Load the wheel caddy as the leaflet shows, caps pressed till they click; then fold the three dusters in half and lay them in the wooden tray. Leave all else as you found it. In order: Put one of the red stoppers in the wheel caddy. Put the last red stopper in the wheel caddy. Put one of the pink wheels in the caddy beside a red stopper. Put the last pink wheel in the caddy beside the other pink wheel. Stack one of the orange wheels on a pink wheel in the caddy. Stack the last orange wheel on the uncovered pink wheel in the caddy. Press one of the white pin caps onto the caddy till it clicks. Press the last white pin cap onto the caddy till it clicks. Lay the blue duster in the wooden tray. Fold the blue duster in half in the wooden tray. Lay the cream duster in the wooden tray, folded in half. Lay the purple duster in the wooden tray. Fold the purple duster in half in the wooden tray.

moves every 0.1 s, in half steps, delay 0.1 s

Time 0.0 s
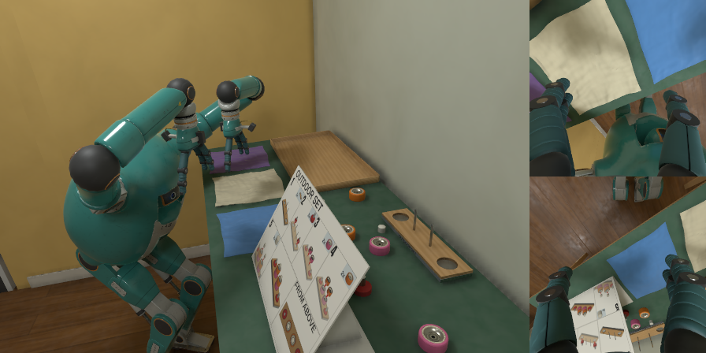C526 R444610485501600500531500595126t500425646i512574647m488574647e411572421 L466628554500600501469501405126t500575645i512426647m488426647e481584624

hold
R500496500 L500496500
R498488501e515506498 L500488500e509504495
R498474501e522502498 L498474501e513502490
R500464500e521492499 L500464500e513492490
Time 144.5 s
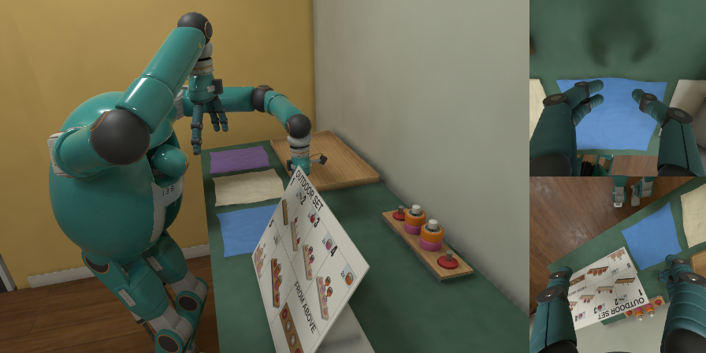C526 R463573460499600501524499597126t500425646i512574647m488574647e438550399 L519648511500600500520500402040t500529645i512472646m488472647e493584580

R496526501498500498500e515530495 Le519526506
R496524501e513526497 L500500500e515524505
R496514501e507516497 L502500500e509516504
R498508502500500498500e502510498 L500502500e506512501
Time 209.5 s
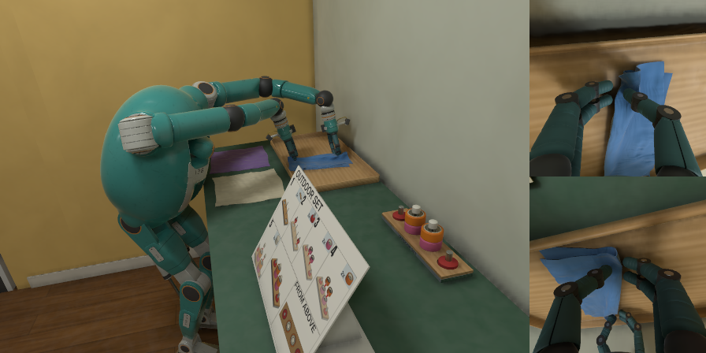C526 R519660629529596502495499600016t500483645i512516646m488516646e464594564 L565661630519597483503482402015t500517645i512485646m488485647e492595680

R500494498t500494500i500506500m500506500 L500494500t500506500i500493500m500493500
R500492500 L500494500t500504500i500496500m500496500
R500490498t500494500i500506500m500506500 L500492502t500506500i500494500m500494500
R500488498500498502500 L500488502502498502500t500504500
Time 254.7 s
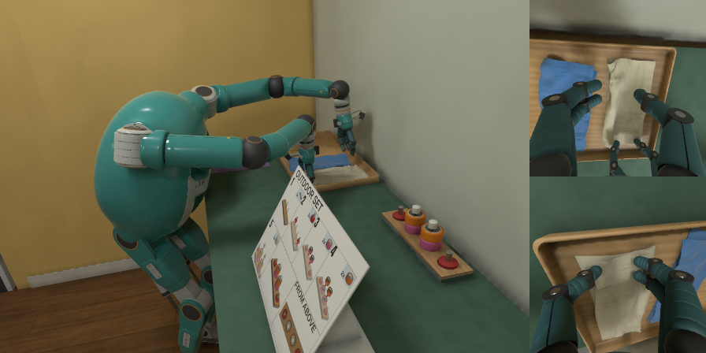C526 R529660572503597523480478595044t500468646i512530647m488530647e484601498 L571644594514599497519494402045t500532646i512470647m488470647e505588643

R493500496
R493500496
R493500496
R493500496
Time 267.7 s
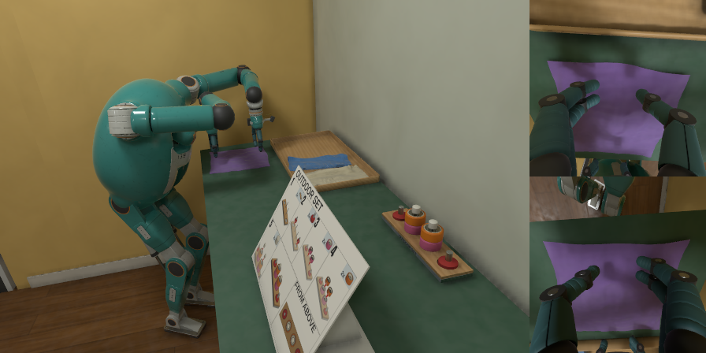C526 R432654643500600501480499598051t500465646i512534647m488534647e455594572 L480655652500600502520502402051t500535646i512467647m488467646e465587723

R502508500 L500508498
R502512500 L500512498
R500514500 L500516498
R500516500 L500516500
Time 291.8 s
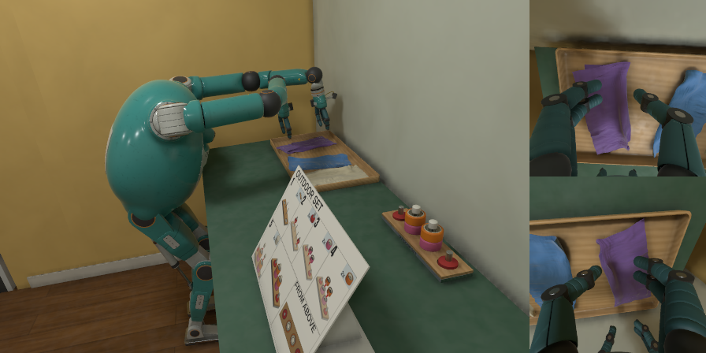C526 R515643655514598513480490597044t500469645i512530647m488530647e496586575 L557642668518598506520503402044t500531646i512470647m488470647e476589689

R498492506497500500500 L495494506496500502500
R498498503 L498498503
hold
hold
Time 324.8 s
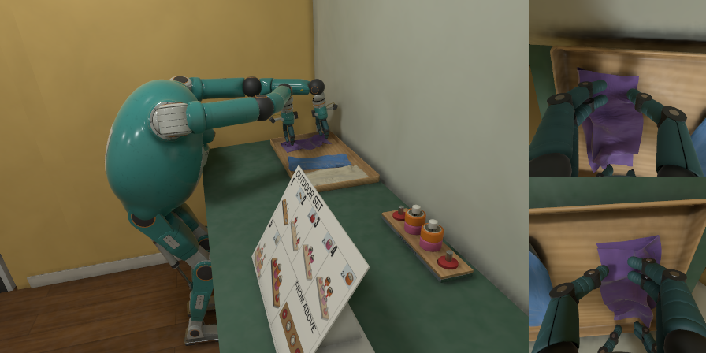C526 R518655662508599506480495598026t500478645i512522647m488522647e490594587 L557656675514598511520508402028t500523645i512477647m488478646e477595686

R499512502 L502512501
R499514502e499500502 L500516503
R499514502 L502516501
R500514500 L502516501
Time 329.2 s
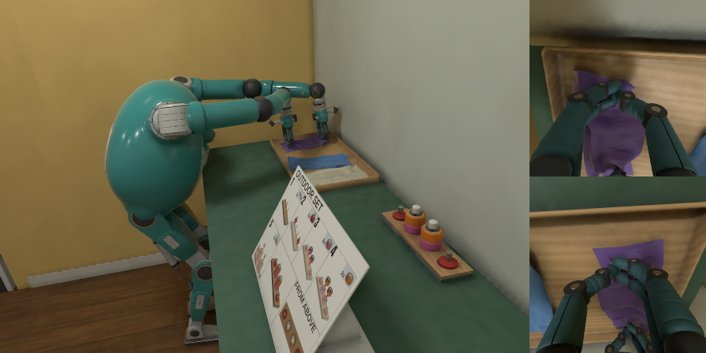C526 R517658663508599506480495598000t500492646i512503647m488504647e489595588 L558660676514598510520507402000t500499643i512498646m488490645e477597685

R493484507498500499500 L501482506498500496500
R491486509 L501484508498500496500
R491486509 L501484506498502496500t500495497i500507496
R493488507 L501486506498502496500t500498499i500505498m500499500
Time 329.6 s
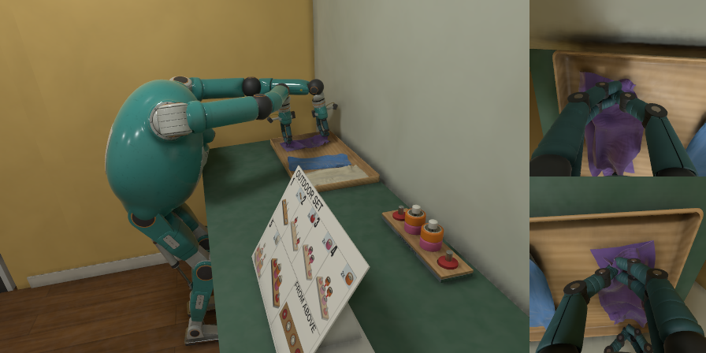C526 R515654664508599506480496598000t500492646i512503647m488504647e488593589 L558656677517598509520505402000t500499643i512498646m488490645e476596688

R493488507500500497500 L502488504498500496500t500503501i500500499m500496501
R495492506 L502492504t500504501
R498496503 L502496504498500499500i500500499
L500498503
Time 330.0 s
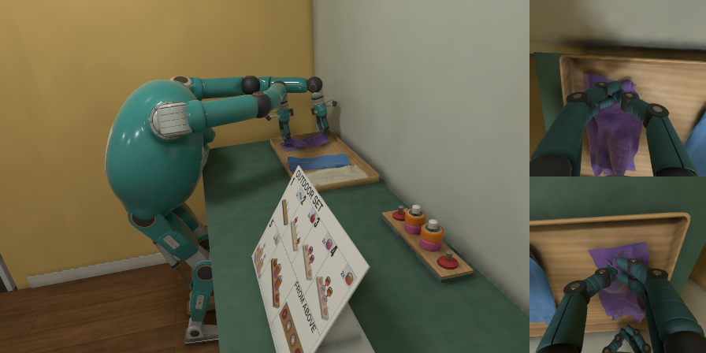C526 R514652666510599505480497598000t500492646i512503647m488504647e488592591 L559654678519598508520504402000t500501643i512497646m488487645e475595691

Li500500501
Lt500502500
hold
Lt500502500i500499500
hold
Lt500502501
L500502497
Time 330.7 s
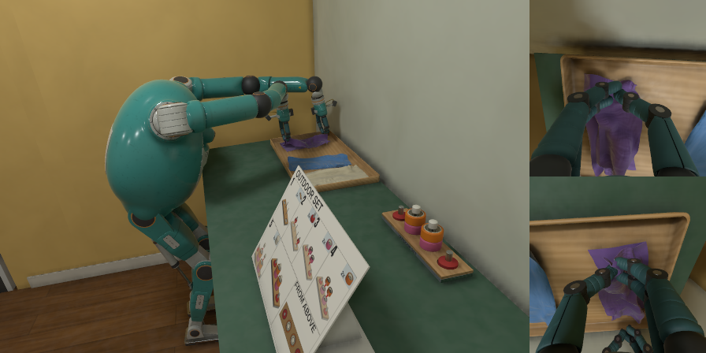C526 R514652665510599505480497598000t500492646i512503647m488504647e488592591 L559654678520598507520503402000t500503643i512497646m488486645e475595691

hold
Lt500502500i500498500
hold
Lt500503500
L498500499t500504501i500496501
L496500495500500503500t500511502i500490502m500498501
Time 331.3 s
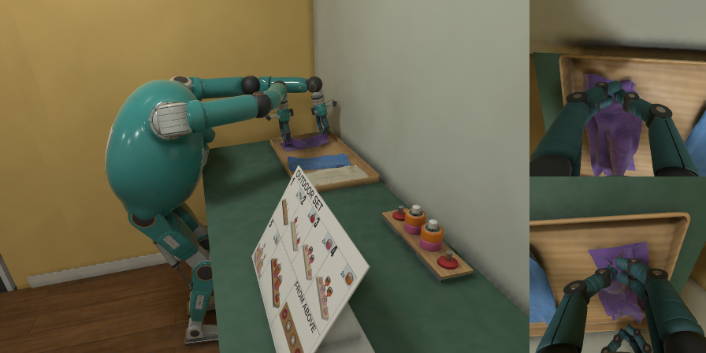C526 R514652665510599505480497598000t500492646i512503647m488504647e488592591 L559654678520598507520503402000t500503642i512497645m488486645e475595691

L495502489501500506500t500517502i500483502m500496501
L496506482501500508500t500524502i500476501m500487501
L496506485501498508500t500511501i500488500m500495500
L497504490t500512501i500487500m500490501
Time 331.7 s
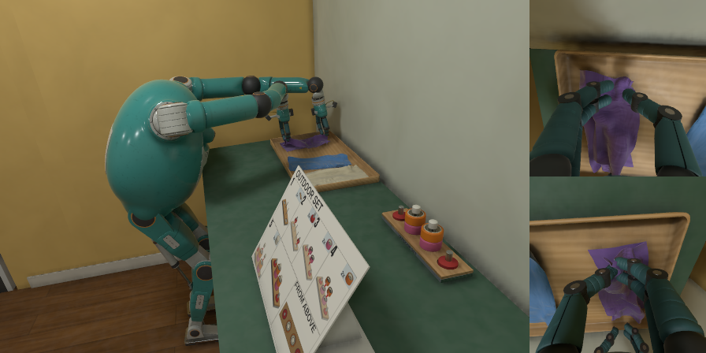C526 R514652665510599505480497598000t500492646i512503647m488504647e488592591 L558655676516598508520504402019t500519644i512483647m488482646e476595688

Lt500509500i500491500m500491500
Lt500508500
hold
Lt500501500
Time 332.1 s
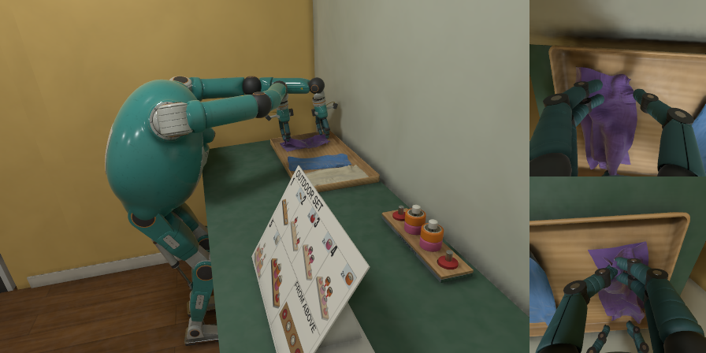C526 R514652665510599505480497598000t500492646i512503647m488504647e488592591 L557655675514599508521505402042t500531645i512471647m488473647e477595687

Li500500499
L500504500
R500502500501500498500 L501506498t500499500i500501499
R498504499501500496500 L500512497503500500500
R498508499502500494500 L501516496
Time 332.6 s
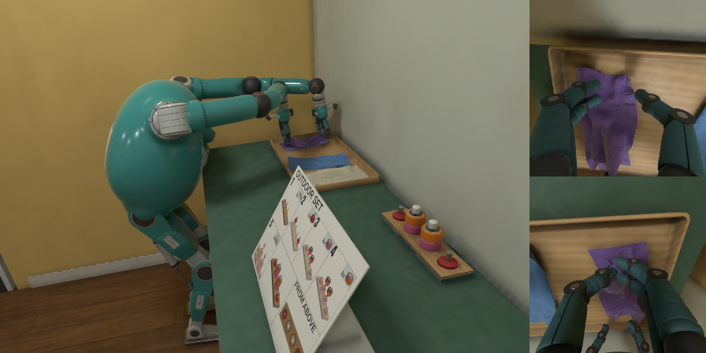C526 R514652666510599506480496598000t500492646i512503647m488504647e488592590 L557656675514599508521505402047t500533645i512469646m488469647e477595686

R497508500502500494500 L501518496503500500500
R499508502501500491500 L501518496
R500506500501500491500 L500518497503500500500
R498506499502500494500 L500518497
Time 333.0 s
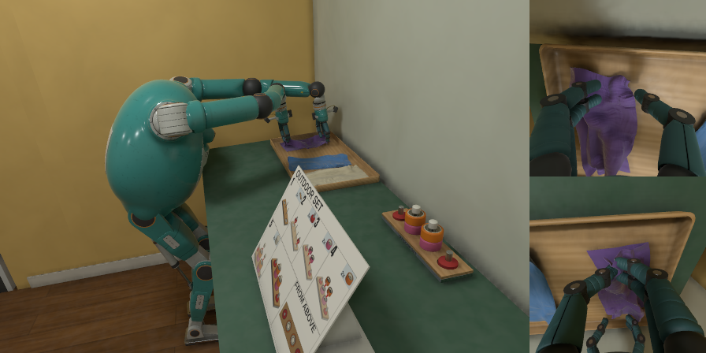C526 R514654665515599507479497598000t500492646i512503647m488504647e489592589 L558659674514598510520507402046t500532645i512469646m488469647e477597685

R500506500501500496500 L500514497501502498500
L500510497501502498500
R499502502500500497500
hold
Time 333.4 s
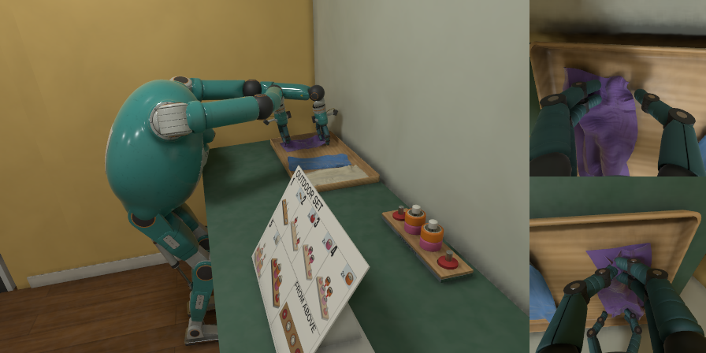C526 R514655665519598507479497598000t500492646i512503647m488504647e489593588 L557662673515598511520508402046t500532645i512469646m488469647e477598685

hold
hold
L500504500
L500506500
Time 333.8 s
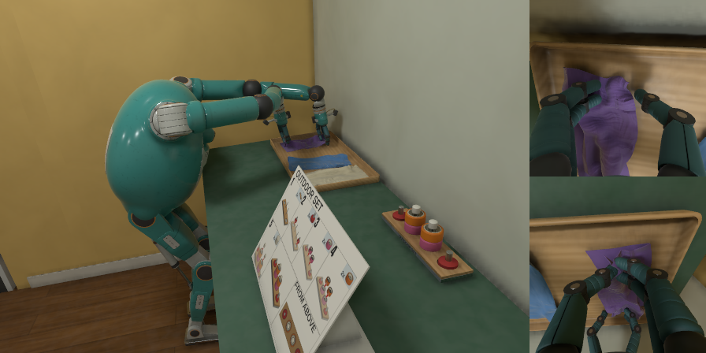C526 R514655665520598507479497598000t500492646i512503647m488504647e489593588 L557662673515598511520508402046t500532645i512469646m488469647e477598685

L500506500
L500504500
L500504500
hold
Lt500500501
hold
Lt500497501i500504500m500504500
L499504502t500498500i500502500m500502500
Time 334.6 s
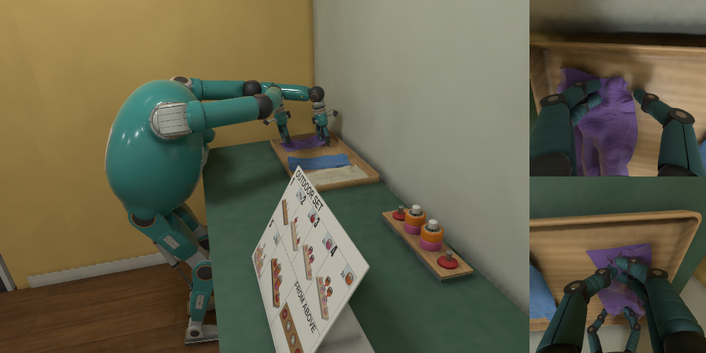C526 R514655665520598507479497598000t500492646i512503647m488504647e489593588 L557663673515598511520508402045t500531645i512469646m488469647e477599685

Lt500494498i500505499m500505499
Lt500493498i500505499m500505499
Lm500505499
Lt500495500i500503500m500504500
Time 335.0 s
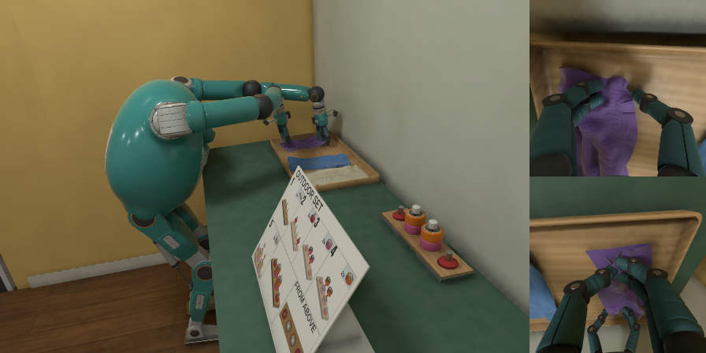C526 R514655665520598507479497598000t500492646i512503647m488504647e489593588 L557664673515598511520508402038t500528644i512473646m488473646e477599685

Lt500498500
Lt500497500i500502500m500503500
Lt500496500i500503500m500504500
Li500503500
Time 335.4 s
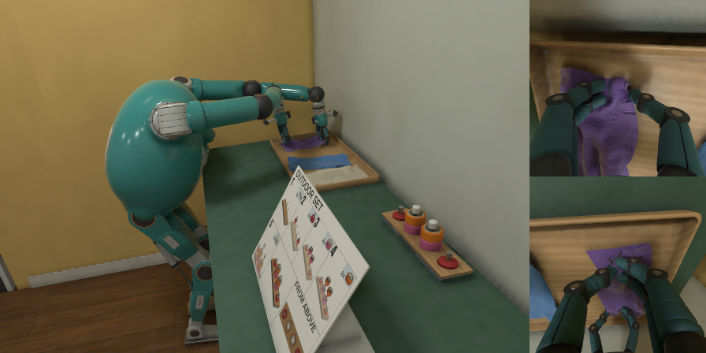C526 R514655665520598507479497598000t500492646i512503647m488504647e489593588 L557664673515598511520508402030t500524644i512476646m488476646e477599685

L500502500497500500500t500496500i500503500m500504500
L500502500496500499500t500496499i500503500m500504499
Li500503500m500505499
Lt500497499
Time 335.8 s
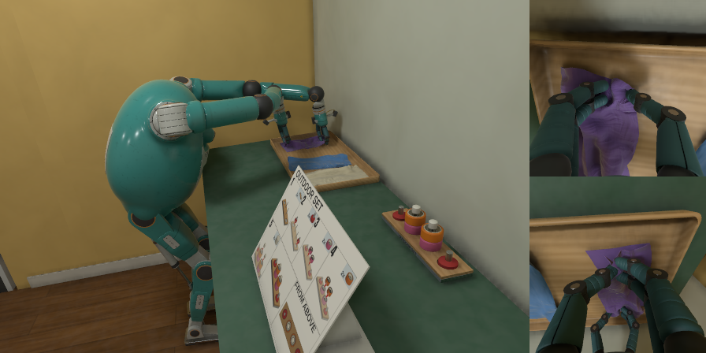C526 R514655666520598507479497598000t500492646i512503647m488504647e489593588 L557664673515598510520507402023t500519644i512480645m488479646e477599685

Lt500498500i500503500m500504500
Lt500498500m500504500
Lt500498500
Lt500498500i500502500m500504500
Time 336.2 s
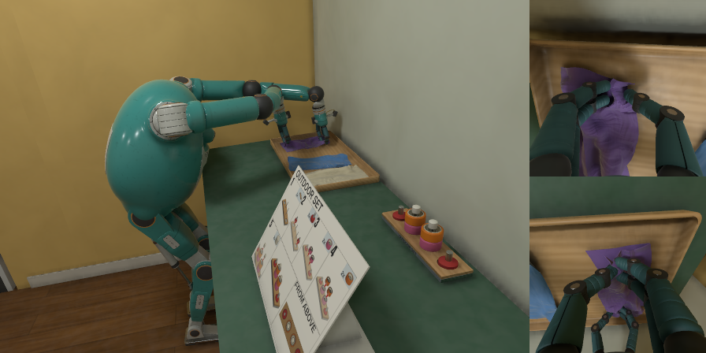C526 R514655665520598507479497598000t500492646i512503647m488504647e489593588 L557664673515598510520507402017t500517643i512483645m488482645e476599686

Lt500498500i500502500
L501504498t500504502i500498501m500498501
Lt500500502i500502501m500503501
Lt500499502i500503501
hold
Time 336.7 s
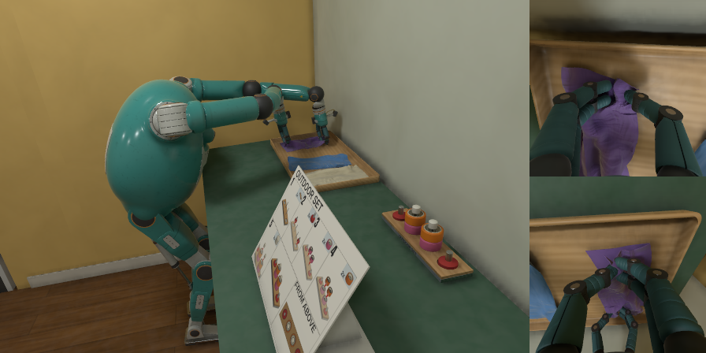C526 R514655665520598507479497598000t500492646i512503647m488504647e489593588 L557664673515598510520507402017t500517645i512483646m488483646e477599686

Lt500495500i500505500m500504500
Lt500495500i500505500m500505500
Lt500495500i500505500m500500501
Lt500495500i500505500
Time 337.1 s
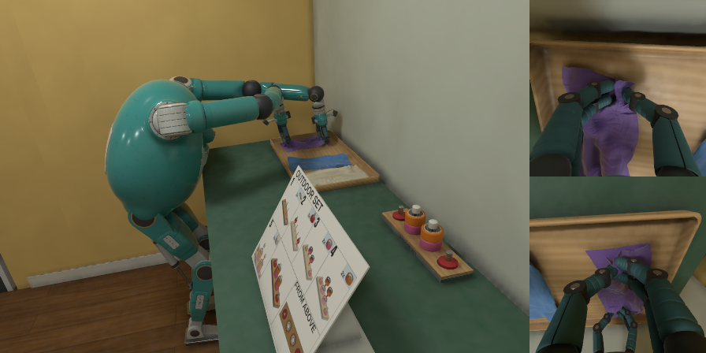C526 R514655666520598507479497598000t500492646i512503647m488504647e489593588 L557663673515598510520507402009t500513646i512488647m488484646e477599686

Lt500495500i500505500m500499500
Lt500495500i500505500
Lt500495500i500506500
Lt500494499i500507499
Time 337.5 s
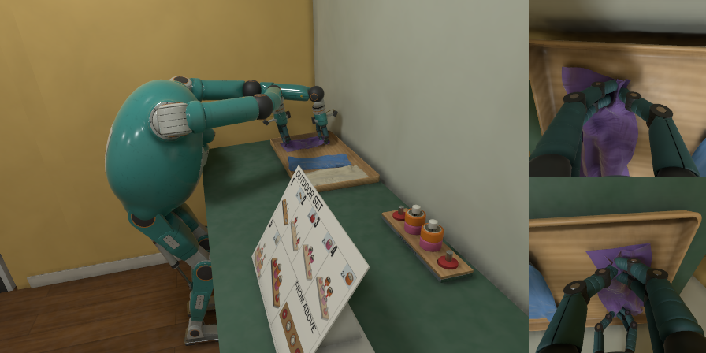C526 R514655665520598507479497598000t500492646i512503647m488504647e489593588 L557663673515598510520507402003t500508646i512492647m488483647e477599685

Lt500498499i500503499
Lt500494497i500507497m500504499
Lt500491496i500509496m500507498
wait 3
L500502500t500490495i500510495m500507498
L500500500t500489495i500511495
L502498501m500507498
L502496501
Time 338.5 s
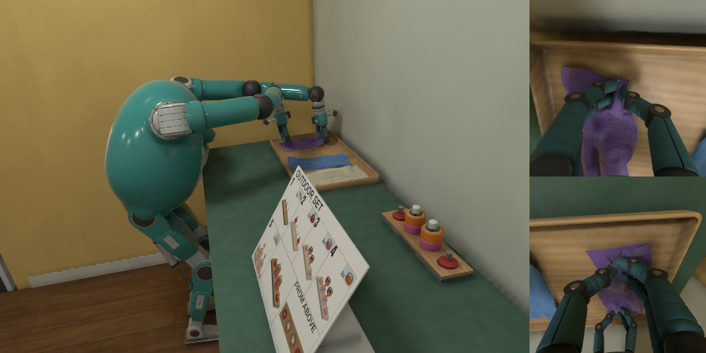C526 R514655666520598507479497598000t500492646i512503647m488504647e489593588 L557663673515598510520506402002t500507646i512492648m488484646e477599686

L500496500t500492497i500509497m500505499
Lt500494497i500507497m500503499
hold
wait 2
L500498500498500499500
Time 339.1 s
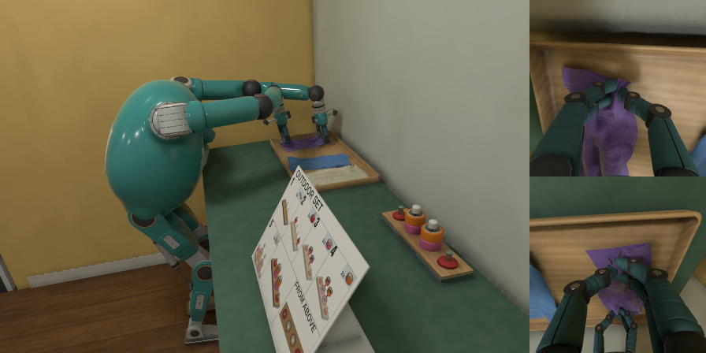C526 R514655665520598507479497598000t500492646i512503647m488504647e489593588 L557663673516598509520506402001t500507646i512492648m488484646e477598686

L499494502
L500490503t500494498
L500488503500500497500
L502486501
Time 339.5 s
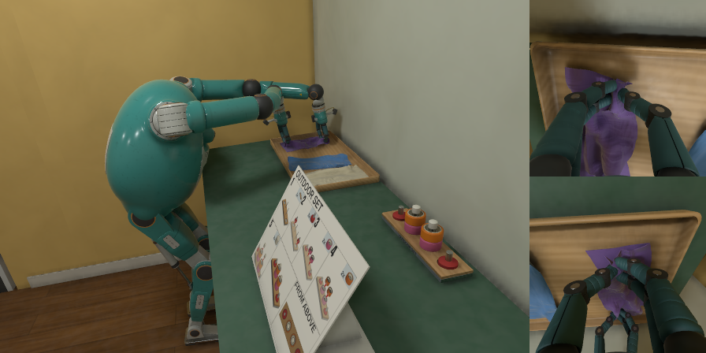C526 R514655666520598507479497598000t500492646i512503647m488504647e489593588 L557662673516598509520506402001t500507646i512492648m488485646e476598687

L500486503498500499500
L500486503498500499500
L499486504500500497500
L500488503500500497500
